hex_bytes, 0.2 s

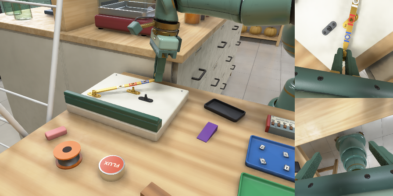R 269 89 983, 0 100 0, 53 0 85, 110. L 36 274 599, -10 100 -1, -18 -1 98, 8. Camera 350, 1 50 87, 100 -2 0

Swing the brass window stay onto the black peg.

8008008008008008000008166FC7E67E97E1966FFF
